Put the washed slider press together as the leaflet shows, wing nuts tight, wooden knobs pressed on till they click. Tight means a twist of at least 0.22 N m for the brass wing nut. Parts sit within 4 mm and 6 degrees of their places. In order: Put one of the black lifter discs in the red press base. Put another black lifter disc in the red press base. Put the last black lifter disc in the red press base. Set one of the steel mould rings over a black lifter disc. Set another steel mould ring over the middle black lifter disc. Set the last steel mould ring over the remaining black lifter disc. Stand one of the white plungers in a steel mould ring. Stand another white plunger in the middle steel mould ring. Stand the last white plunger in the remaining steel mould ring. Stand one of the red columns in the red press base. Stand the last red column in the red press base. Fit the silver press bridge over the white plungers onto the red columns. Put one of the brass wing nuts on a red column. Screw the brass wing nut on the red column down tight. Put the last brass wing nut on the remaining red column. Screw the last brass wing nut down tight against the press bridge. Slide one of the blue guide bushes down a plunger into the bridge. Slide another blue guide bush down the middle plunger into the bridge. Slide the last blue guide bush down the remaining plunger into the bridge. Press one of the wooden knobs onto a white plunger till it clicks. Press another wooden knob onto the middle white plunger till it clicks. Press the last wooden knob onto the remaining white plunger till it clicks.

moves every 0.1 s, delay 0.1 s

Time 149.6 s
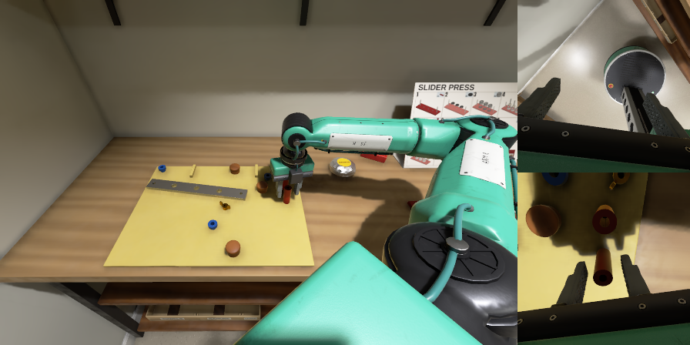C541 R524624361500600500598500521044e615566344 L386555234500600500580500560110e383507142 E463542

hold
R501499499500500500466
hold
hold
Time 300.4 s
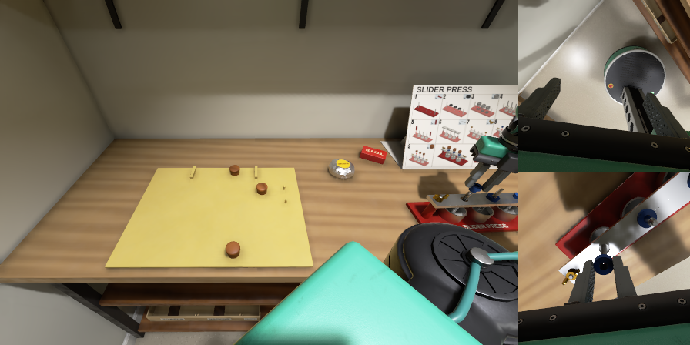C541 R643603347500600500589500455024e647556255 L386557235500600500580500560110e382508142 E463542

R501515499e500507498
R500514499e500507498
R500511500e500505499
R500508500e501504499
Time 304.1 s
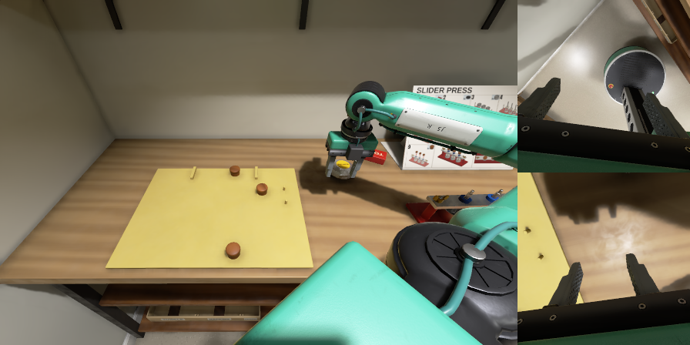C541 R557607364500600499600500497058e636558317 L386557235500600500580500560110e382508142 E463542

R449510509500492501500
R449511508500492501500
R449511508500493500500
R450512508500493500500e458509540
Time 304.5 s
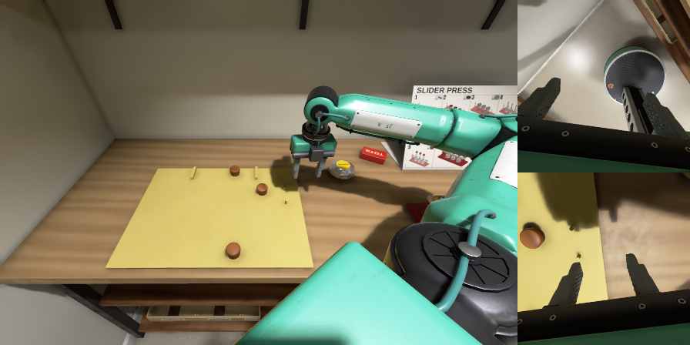C541 R535612368500600500600500509058e622562338 L386557235500600500580500560110e382508142 E463542

R452513508501494501500e460507533
R456513507501495501500e462507528
R464515506
R474515504500498500500
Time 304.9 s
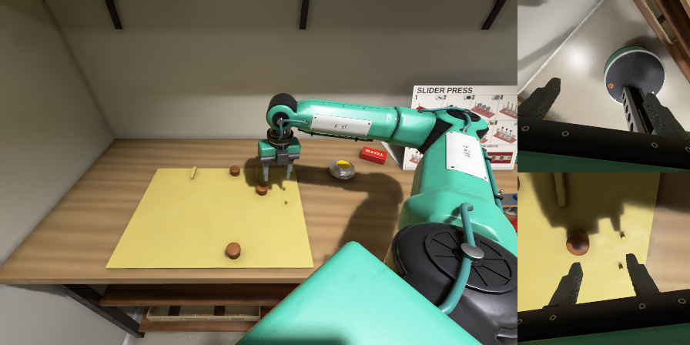C541 R514618372500600500598500518058e604566353 L386557234500600500580500560110e382508141 E463542

R484512502
R492507501501499501500
R497503500
R499501499
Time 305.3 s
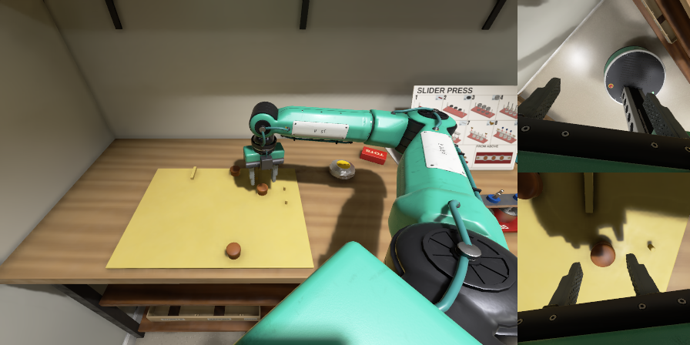C541 R506623374500600500598500520058e596568357 L387557234500600500580500560110e383508141 E463542

hold
hold
hold
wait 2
R502499499
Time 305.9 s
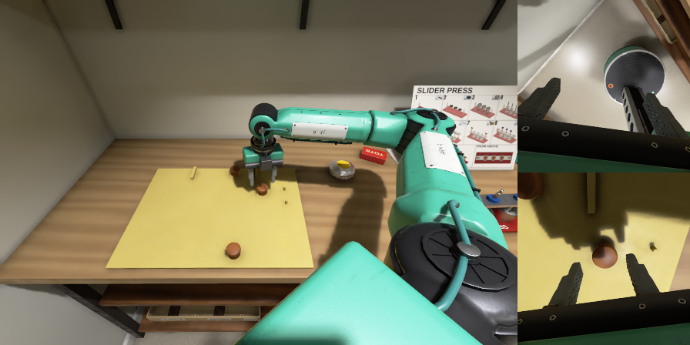C541 R505624374500600500598500521058e596569357 L386557234500600500580500560110e382508141 E463542

hold
hold
hold
R501505499
R501512499
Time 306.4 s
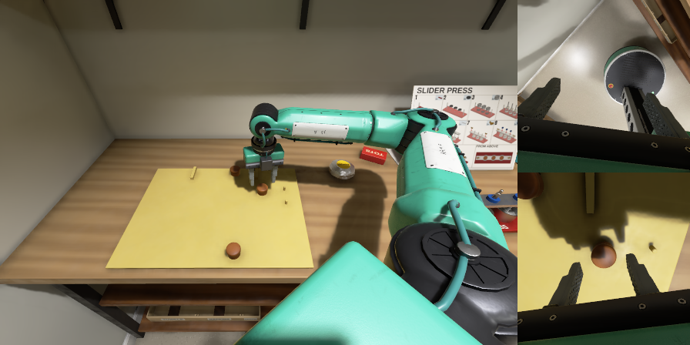C541 R505624374500600500598500521058e596569357 L386557234500600500580500560110e382508141 E463542

R501517499
R500519499
R500514499
R500507499
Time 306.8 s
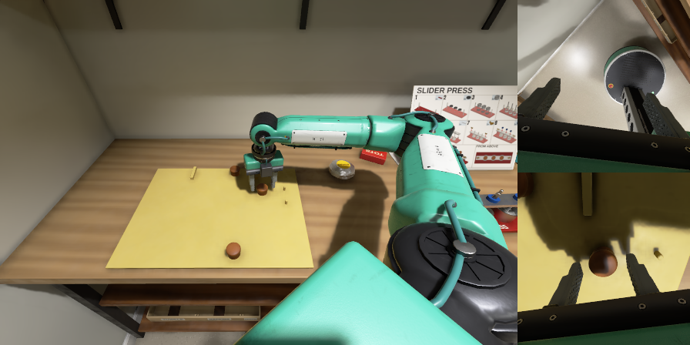C541 R506631373500600500598500521058e596571357 L386557234500600500580500560110e382508141 E463542

hold
R501500499
R501499499500500500468
hold
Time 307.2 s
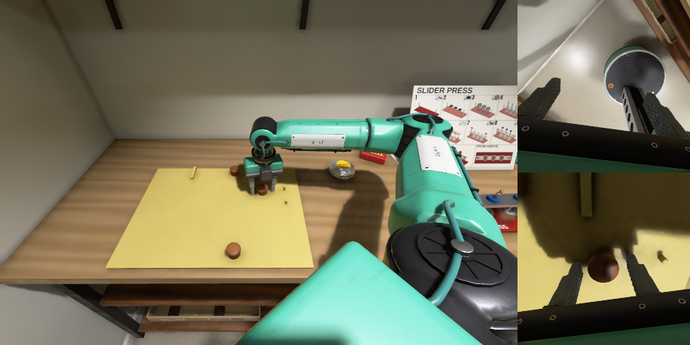C541 R506633373500600500598500521058e596571357 L387557234500600500580500560110e382508141 E463542

hold
hold
hold
hold
R501493499
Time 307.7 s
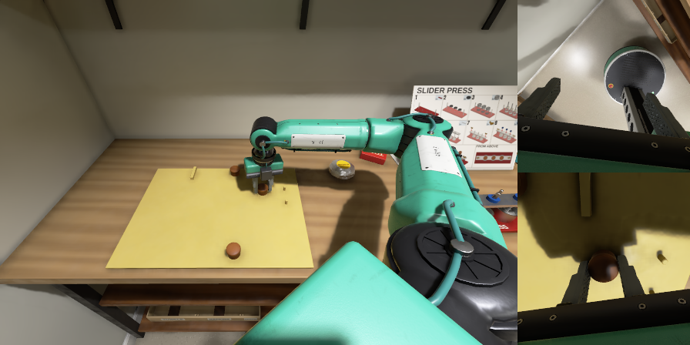C541 R506633373500600500598500521036e596571357 L386557234500600500580500560110e382508141 E463542

R504486499
R514478498500501500500
R526473496500503500500
R539473495500504500500
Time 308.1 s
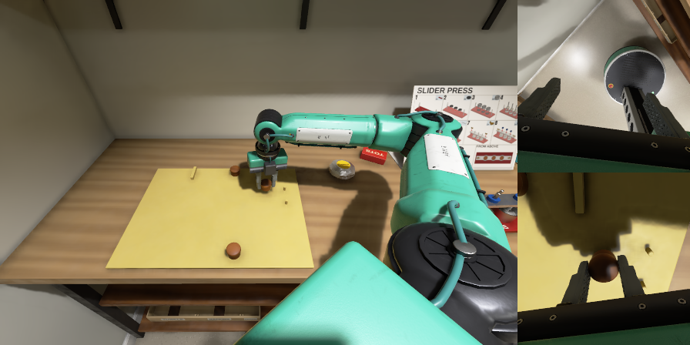C541 R510626373500600500598500519036e599569356 L387557234500600500580500560110e383508141 E463542

R548477494499505500500
R551480494499507500500
R551481494500508500500
R551482494500508499500
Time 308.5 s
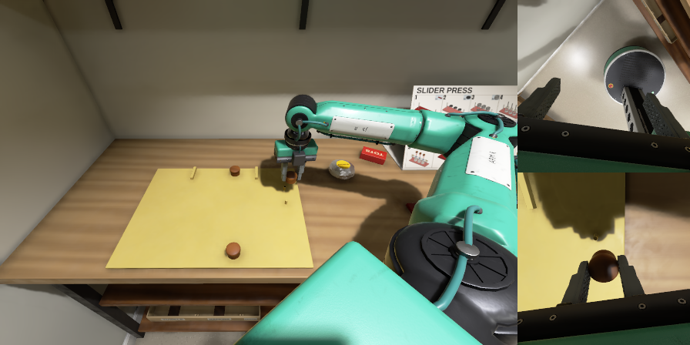C541 R530616371499600500599501510036e616564344 L386557234500600500580500560110e382508141 E463542

R551482494500508499500
R552483494500509499500
R553484493500510500500e529495456
R553485493500510500500
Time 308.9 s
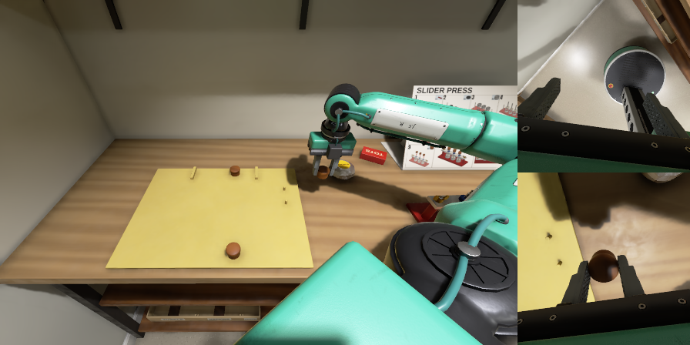C541 R553609368500600500600500497036e631559325 L386557234500600500580500560110e382508142 E463542

R552486493499510500500
R553487494499511499500
R553487494500511499500
R553488494500512499500e513498459
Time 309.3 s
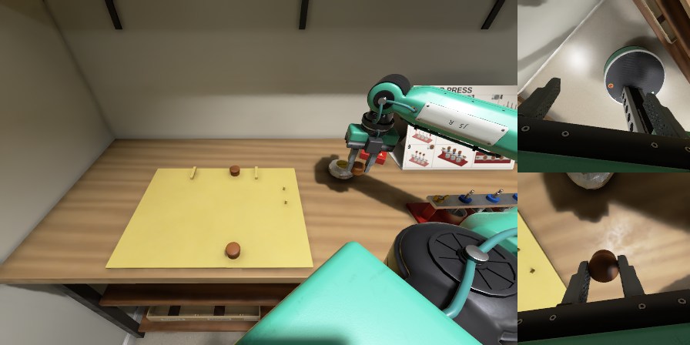C541 R576603366500600500598500481036e642557305 L386557235500600500580500560110e382508142 E463542

R553489493500512500500e510501461
R553490493500512500500e508501463
R554492493500511499500
R554493493500511499500
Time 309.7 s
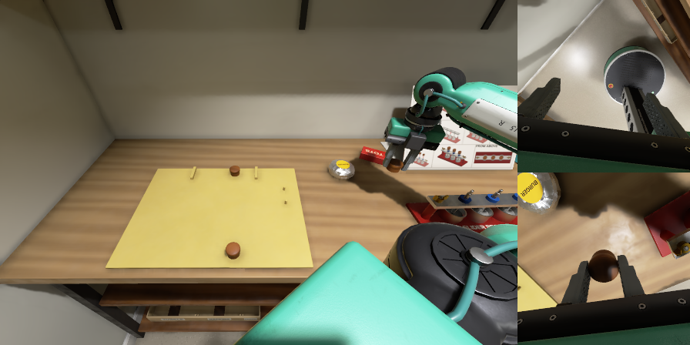C541 R599599363499600500593500463036e646557287 L386557235500600500580500560110e382508142 E463542

R554493493500512499500
R554494493500512499500e502501474
R554495493500511500500
R554496493500511500500
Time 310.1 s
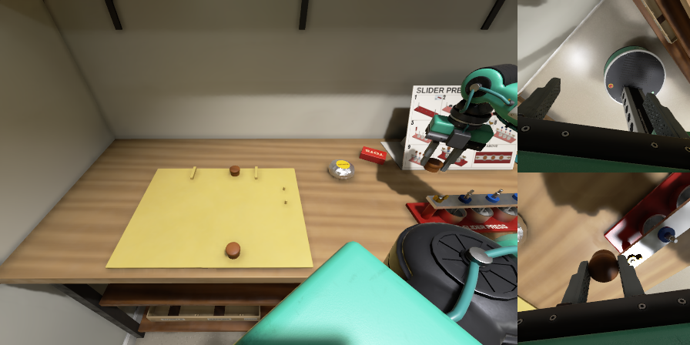C541 R623596360500600499585500448036e648556274 L386557235500600500580500560110e382508142 E463542

R554497493500510499500
R554498494501510499500e500500488
R554499494501510499500e500502493
R553500493500509499500e500501496
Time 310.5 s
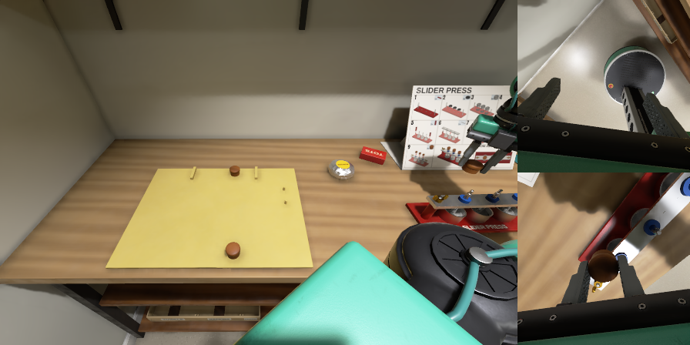C541 R647596358499600500576501435036e648556267 L386557235500600500580500560110e382508142 E463542

R552501493500508499500
R549502494500507499500
R545503495500506499500
R538504496500504499500
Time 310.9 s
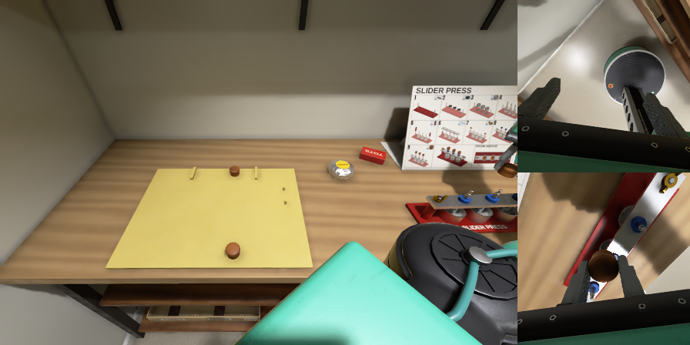C541 R669597355499600500568500426036e647555266 L386558235500600500580500560110e382508142 E463542

R531505496500503499500
R522506497500502499500
R514507498500502500500e500506503
R507505499
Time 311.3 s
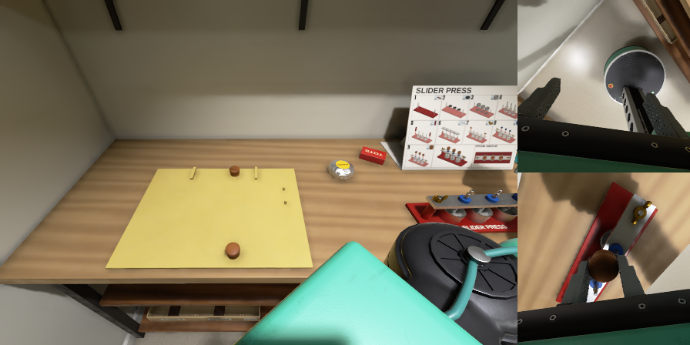C541 R681600353500600499564500423036e647555269 L386557235500600500580500560110e382508142 E463542

R503502500
R501500499
hold
R499499499
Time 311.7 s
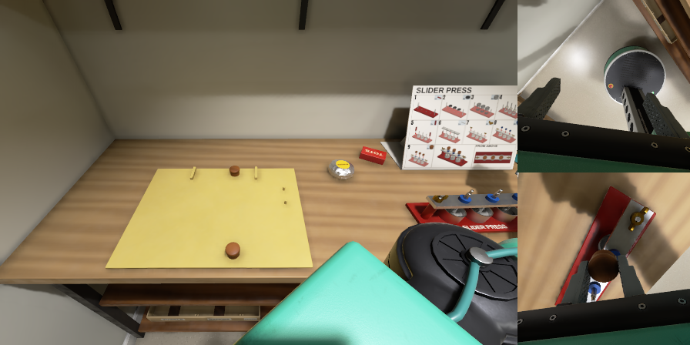C541 R683601353499600499564500423036e648556269 L386557235500600500580500560110e382508142 E463542

hold
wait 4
R498499499
hold
hold
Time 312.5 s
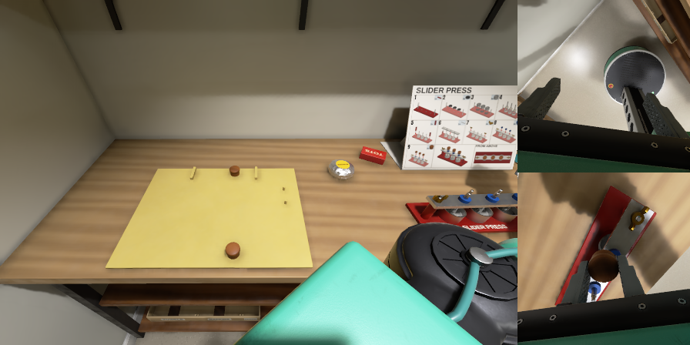C541 R683601354499600500564500423036e648556269 L386557235500600500580500560110e382508142 E463542

hold
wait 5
R499499493
R498500487501500499500
R497501485
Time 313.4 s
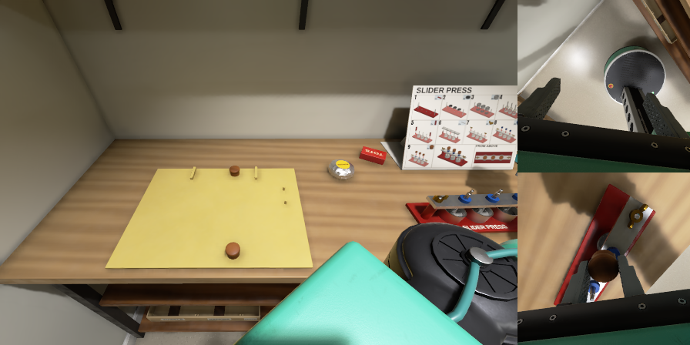C541 R682601352500600500564500423036e648556268 L386557235500600500580500560110e382508142 E463542

R497502487500500500500
R498504493
R500504498
R500505500
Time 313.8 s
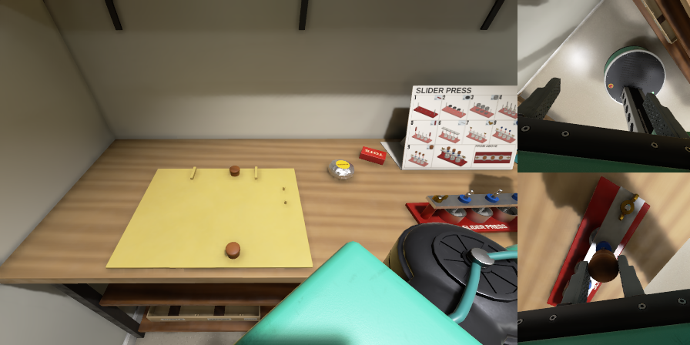C541 R681603348500600500564500423036e647557263 L386557235500600500580500560110e382508142 E463542

R500506499
R500505499
R500504499
R499503499
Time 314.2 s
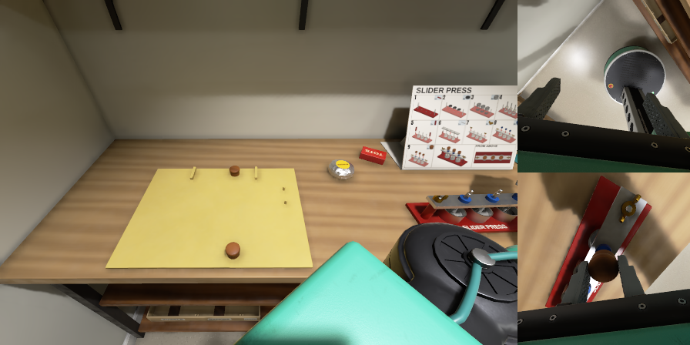C541 R682606348500600500564500423036e647558263 L386557235500600500580500560110e382508142 E463542

hold
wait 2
R500503499
R500507499
R500509499e500508499
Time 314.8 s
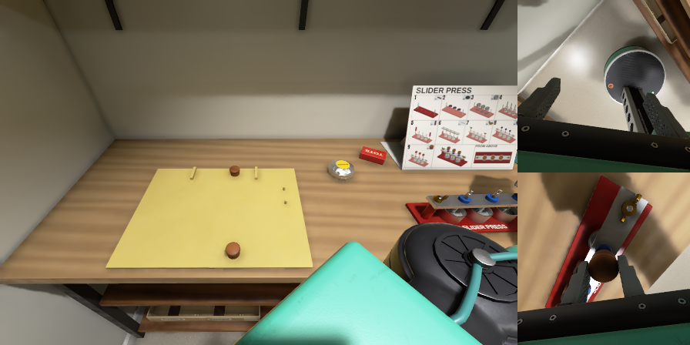C541 R682606348500600500564500423036e648558263 L386557235500600500580500560110e382508142 E463542

R500511500e500508500
R500511500
R500509499
R500504499
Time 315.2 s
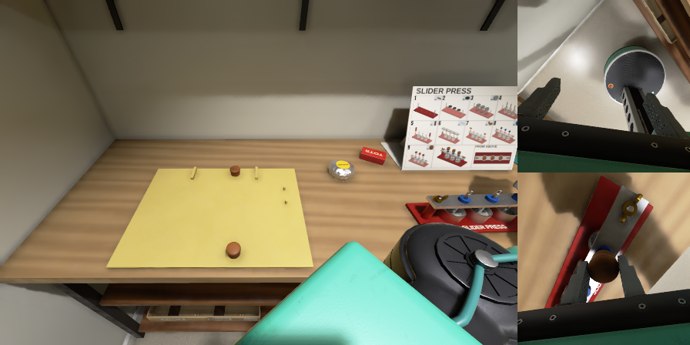C541 R682607348501600501564500423037e648559263 L386558235500600500580500560110e382508143 E463542

R500498499
R500493499
R500487499
R499486499
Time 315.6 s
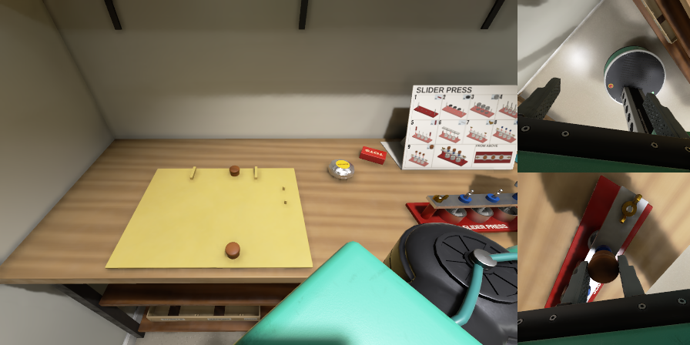C541 R681606348500600500564500423036e647558262 L386557235500600500580500560110e381508142 E463542

R499489499
hold
hold
hold
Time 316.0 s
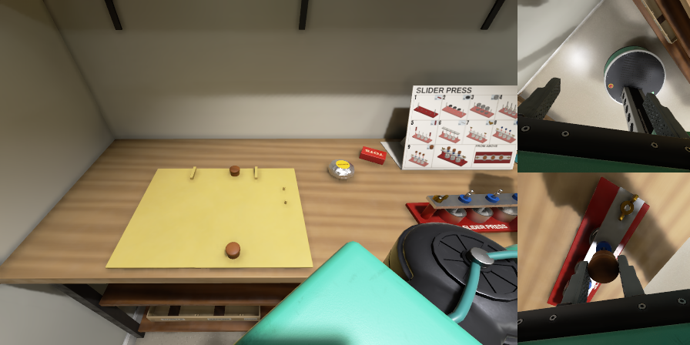C541 R682602348500600500564500423036e647556263 L386557235500600500580500560110e382508142 E463542

R499498499
R499499499
R499503499
R500507499
R500508499
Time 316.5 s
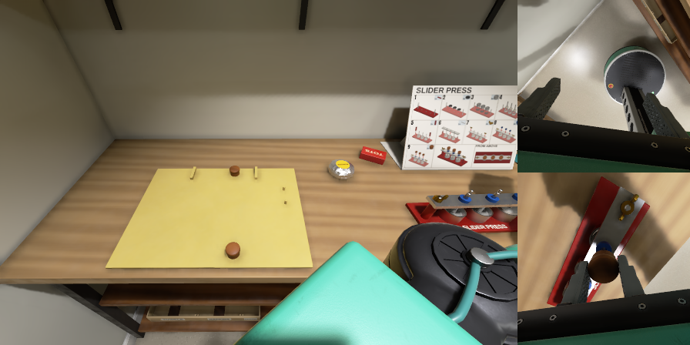C541 R681603348500600500564500423036e647557263 L386557235500600500580500560110e382508142 E463542

R500507499
R499505499
R499503499
hold
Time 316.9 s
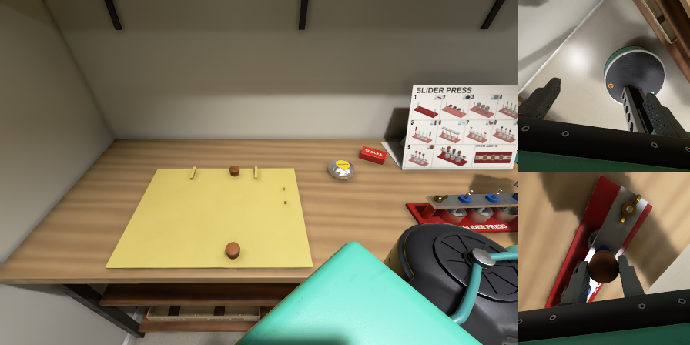C541 R681607348500600500564500423036e647558262 L386557235500600500580500560110e382508142 E463542

R500499499500500500511
hold
hold
hold
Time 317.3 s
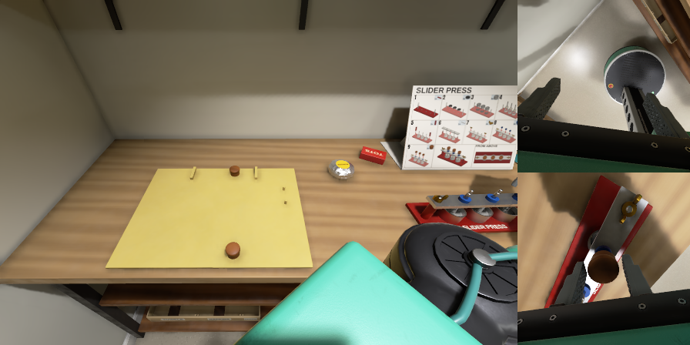C541 R682607348500600500564500423047e647558263 L386557235500600500580500560110e382508142 E463542

R499498500
R499492500e500501501
R498485499e500498501
R495476501e500494502
R488470503500499500500
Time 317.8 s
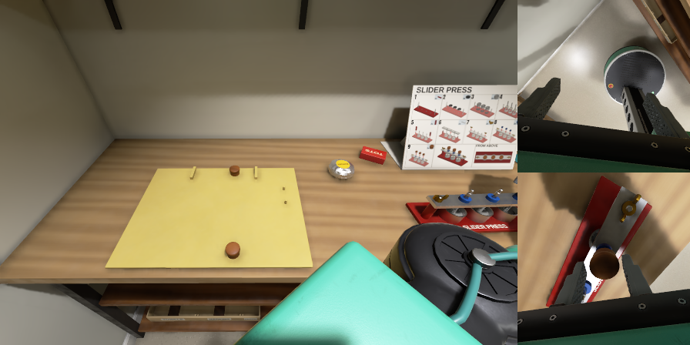C541 R681603348500600500564500423047e647557263 L386557235500600500580500561110e382508142 E463542

R475477509500497500500
R462489514500496500507
R453496516500495500500
R448498516500494500503e501504509
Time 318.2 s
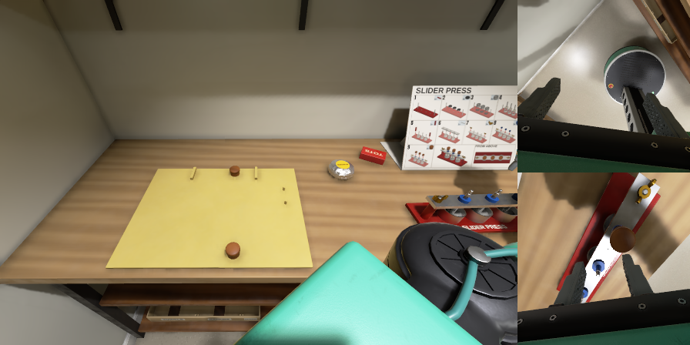C541 R671595352500600500566500425055e647554264 L386557235500600500580500560110e382508142 E463542

R446499516500493501500
R446500515500493501500
R446500512500493500500
R445499511500492501500e500503515
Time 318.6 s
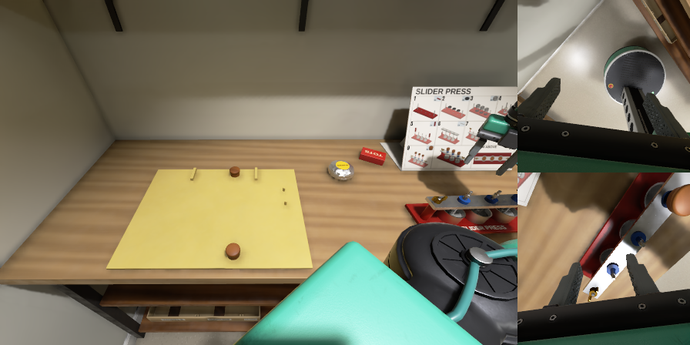C541 R648596359501600500573499432058e648555268 L386558235500600500580500560110e381508142 E463542

R446499509500491501500e500505516
R445500507500491501500e499501520
R445499505500491501500e499501520
R445500504500490500500e498502524
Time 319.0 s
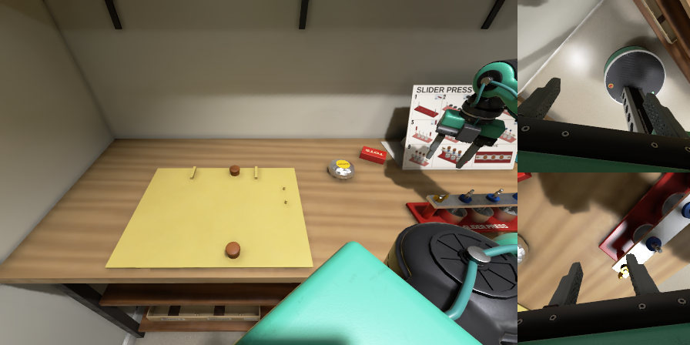C541 R624595364500600500582499442058e647555276 L386557235500600500580500561110e382508142 E463542

R445501502500490500500e497501526
R444501500500490501500e496500527
R444501497500490501500e495503529
R445502495500490501500
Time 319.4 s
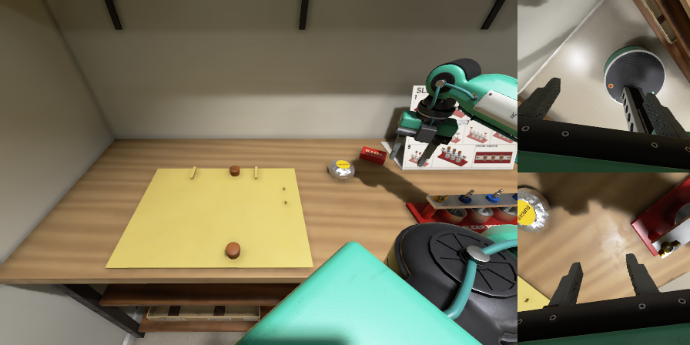C541 R600595365501600500589499455058e646555287 L386557235500600500580500560110e382508142 E463542

R446504493500490501500
R446505491500490501500
R446505489500490501500
R446506488500490500500
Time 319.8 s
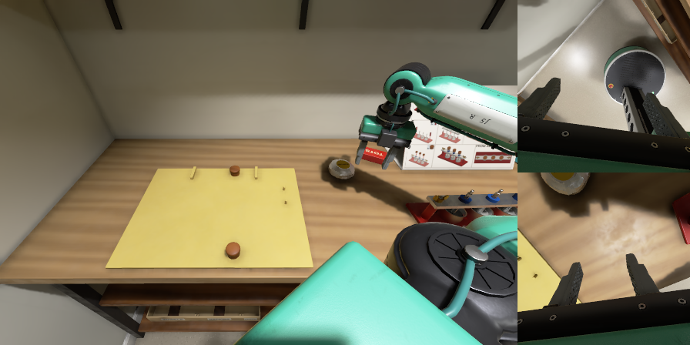C541 R576597363500600500595499470058e643556301 L386557235500600500580500560110e382508142 E463542

R447507486500490500500
R448507483500490501500
R449508481500490501500
R450509480500490501500
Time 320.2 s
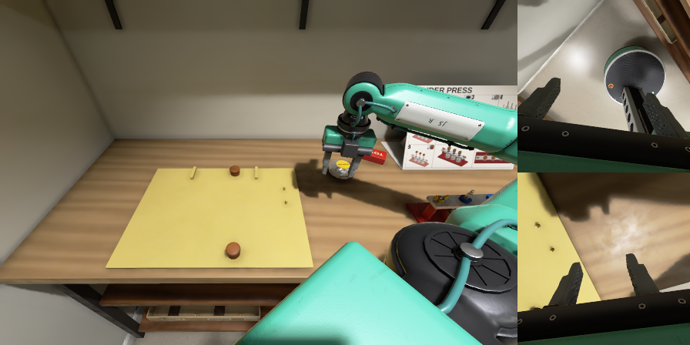C541 R552601357501600500599499485058e635557319 L386557235500600500580500560110e382508142 E463542

R450510479500491501500
R450511477500491501500
R452512475500491500500e459511544
R453512474500492500500e453509543
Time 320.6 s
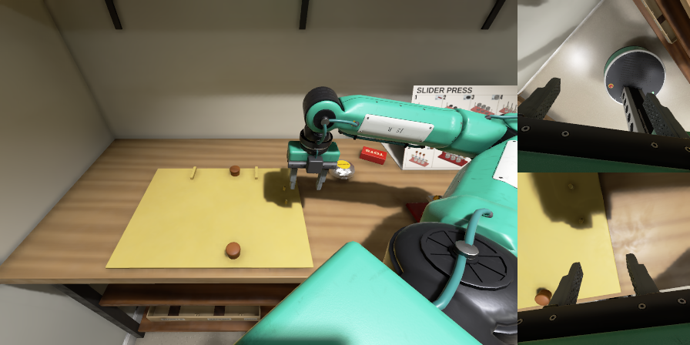C541 R530605348500600500600500499058e621562338 L386557235500600500580500560110e382508142 E463542

R454513472500493501500
R455513471500493501500
R456514470499493501500
R457515470500494501500
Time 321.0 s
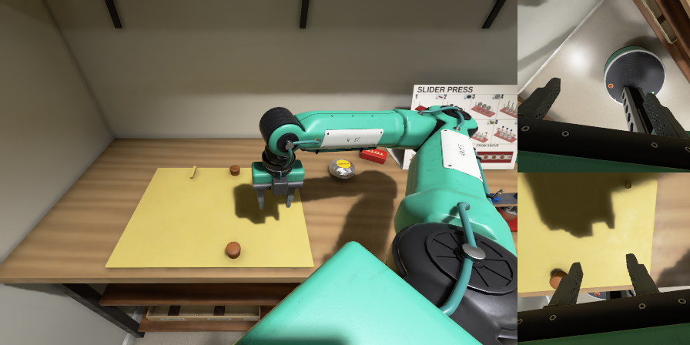C541 R510611337501600500599499510058e599566356 L386557234500600500580500561110e383508142 E463542

R460516470500495500500
R465515472500495500500
R473515477500496501500
R482514484
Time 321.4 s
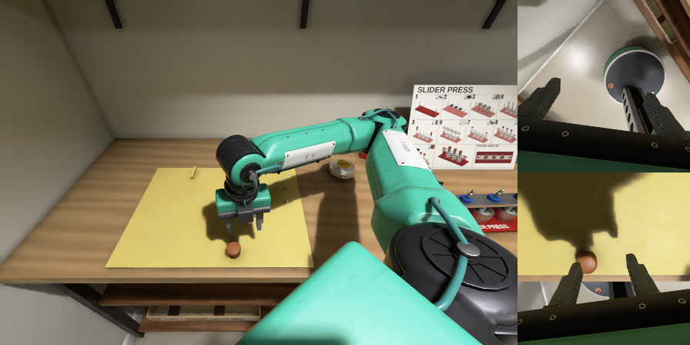C541 R492618324501600500598499519058e573573366 L387557234500600500580500560110e383508141 E463542

R491511491499499501500
R496507495
hold
hold
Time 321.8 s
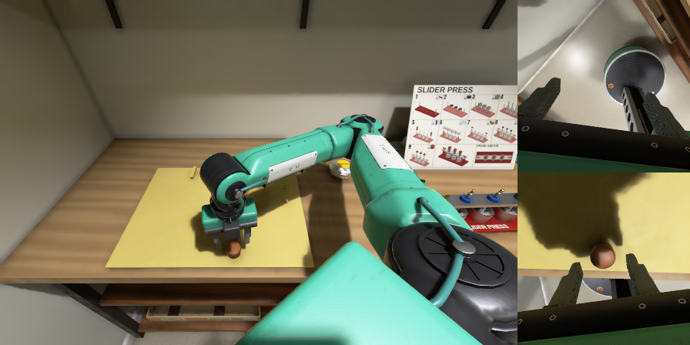C541 R486623320500600500598500521058e565577367 L387557234500600500580500560110e383508141 E463542

hold
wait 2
R502500500
hold
hold
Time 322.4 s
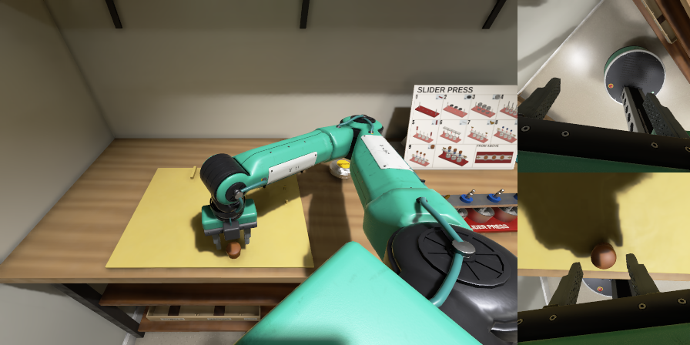C541 R487623320500600500598500521058e565577367 L387557234500600500580500560110e383508141 E463542

hold
R502505499
R502512498
R501517498
R500519499
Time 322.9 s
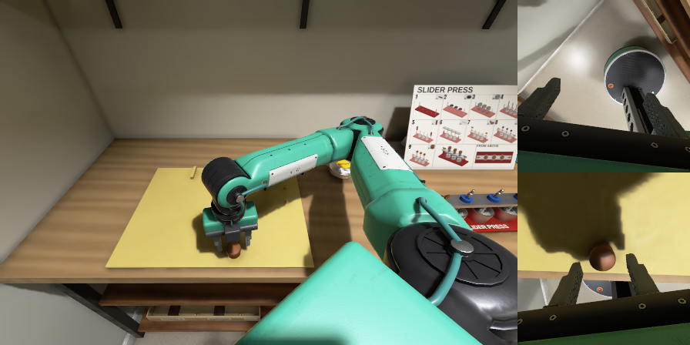C541 R487626320500600500598500521058e566579367 L387557234500600500580500560110e383508141 E463542

R500514499
R501507500
hold
R501500499
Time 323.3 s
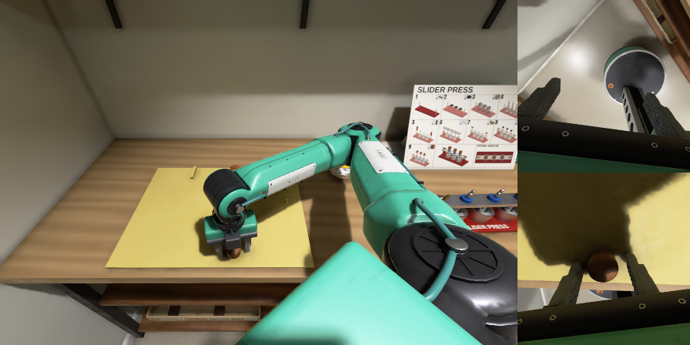C541 R487632319500600500598500521058e566582366 L387557234500600500580500560110e383508141 E463542

R501500499501500500468
hold
R501500500500500500500
hold
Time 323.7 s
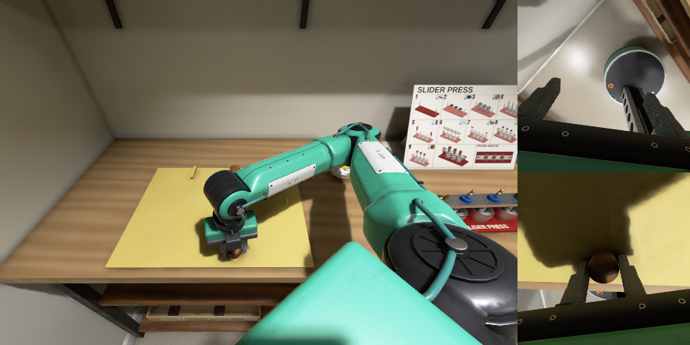C541 R487633319500600500598500521037e566582366 L387557234500600500580500560110e383508141 E463542

hold
hold
R501494500
R503486502e502489501
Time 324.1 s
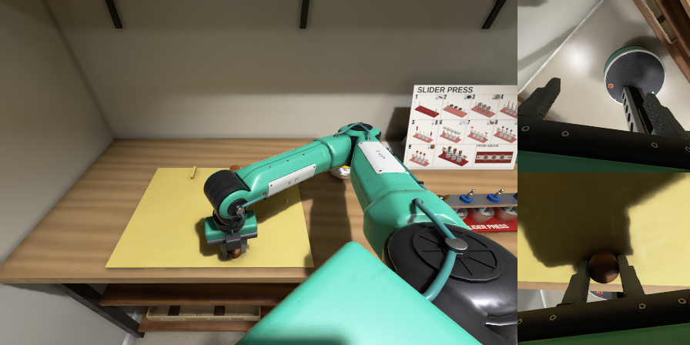C541 R487633319500600500598500521036e566582366 L387557234500600500580500560110e383508141 E463542

R511478509500501500500
R520473517500502500500
R529475525500503500500
R536478531500504500500
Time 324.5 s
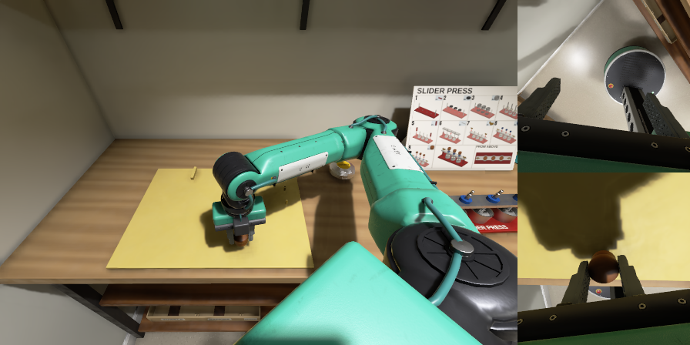C541 R493624325500600500598500519036e573577366 L387558234500600500580500560110e383508141 E463542

R540481532500505500500
R541481532500506500500
R541482531501507499500
R542483529501507499500
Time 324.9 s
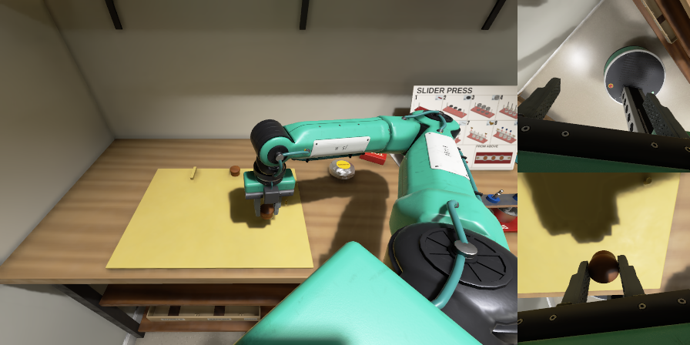C541 R510615339500600500599501511036e598569357 L386557234500600500580500560110e382508141 E463542

R544484527500507499500
R545484526500507500500
R546485525500507500500
R547486523501508499500
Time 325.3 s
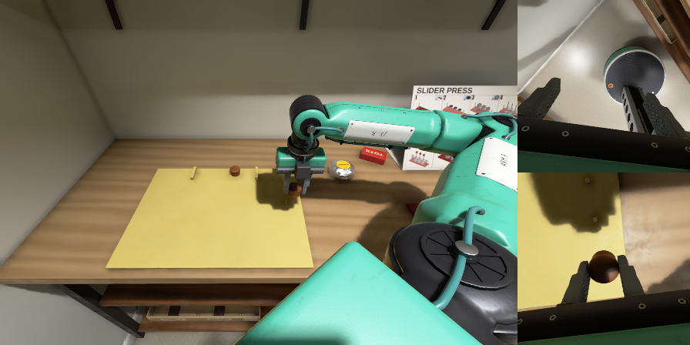C541 R529608351499600500600501500036e618563341 L386557234500600500580500560110e382508141 E463542

R549487521501508499500
R549488519500508500500e528494462
R550488517500509500500e524496462
R551489515500509499500e520498465
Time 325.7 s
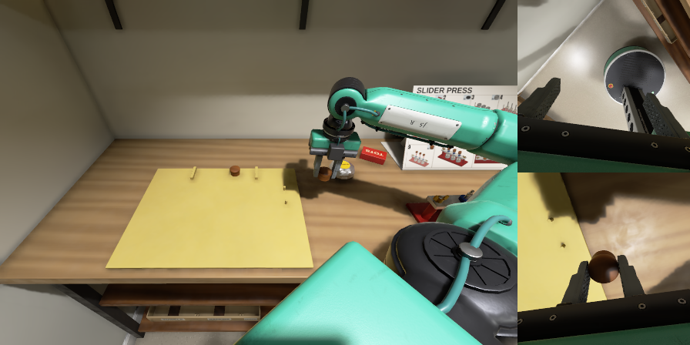C541 R550603360499600500599501488036e632558324 L386557235500600500580500560110e382508142 E463542

R552490513500509499500e518495464
R552491511501509499500e516494464
R553491508501509499500e514497465
R553491506500509500500
